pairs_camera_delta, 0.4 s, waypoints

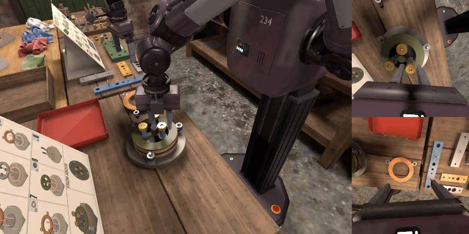R -190 -239 786, 5 75 66, -60 -51 62, 110. L -41 22 598, 5 75 66, 100 -2 -4, 34. Base. Camera 537, -5 -75 -66

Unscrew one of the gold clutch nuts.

R: position x=+0 y=+0 z=+0 | L: position x=+0 y=-1 z=+0 rotation rx=+2.3 ry=+37.0 rz=+32.9
